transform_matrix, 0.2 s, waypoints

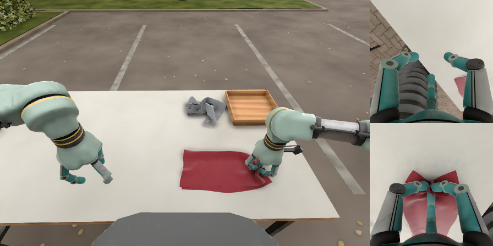R 435 -267 831, 1 0 -100, -87 50 -1, 6, tips 0 -14 141, 8 4 138, -8 4 138. L 348 247 958, 0 0 -100, 100 1 0, 60, tips 0 38 147, 33 -19 146, -33 -19 147. Base. Head 0 45. Camera 107 0 1397, 71 0 -71, 0 -100 0
right matrix: -0.495 -0.869 0.007 0.435 -0.869 0.495 -0.003 -0.267 -0.001 -0.008 -1.000 0.831; gripper: 0.006; thumb: 0.000 -0.014 0.141; index: 0.008 0.004 0.138; middle: -0.008 0.004 0.138
left matrix: -0.010 1.000 -0.001 0.348 1.000 0.010 -0.002 0.247 -0.002 -0.001 -1.000 0.958; gripper: 0.060; thumb: 0.000 0.038 0.147; index: 0.033 -0.019 0.146; middle: -0.033 -0.019 0.147
base: 0.000 0.000 0.000
head: 0.002 0.784

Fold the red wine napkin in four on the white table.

right matrix: -0.486 -0.874 -0.003 0.434 -0.874 0.486 0.006 -0.264 -0.004 0.005 -1.000 0.828; gripper: 0.028; thumb: 0.000 -0.025 0.146; index: 0.020 0.012 0.146; middle: -0.021 0.012 0.146
left matrix: -0.012 1.000 -0.008 0.348 1.000 0.012 -0.004 0.247 -0.004 -0.009 -1.000 0.957; index: 0.032 -0.018 0.146
head: 0.003 0.784
